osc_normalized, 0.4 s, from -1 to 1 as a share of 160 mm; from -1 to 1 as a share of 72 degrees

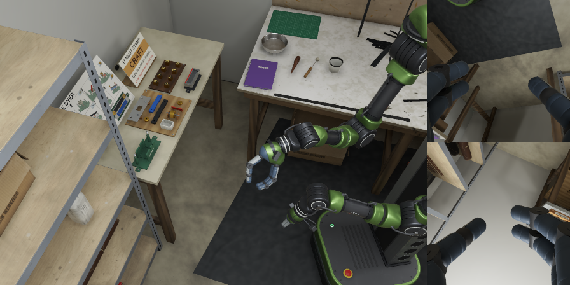R 659 35 1169, 61 55 -58, -79 33 -52, 27, tips 0 -22 145, 12 21 146, -12 21 146. L 499 63 906, -8 -34 -94, 86 46 -23, 64, tips 0 41 145, 12 -40 146, -12 -40 146. Base. Camera 846 709 2369, -5 -58 -81, -99 14 -4

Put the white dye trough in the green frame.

[-0.489, -0.213, -0.652, -0.232, 0.227, 0.026, 0.58, 0.000, 0.000, 0.000, 0.000, 0.000, 0.000, 0.000, 0.000, 0.000, -0.130, 0.097, 0.049, 0.104, -0.059, -0.190, -0.02, 0.000, 0.000, 0.000, 0.000, 0.000, 0.000, 0.000, 0.000, 0.000, 0.000, 0.000, 0.000]
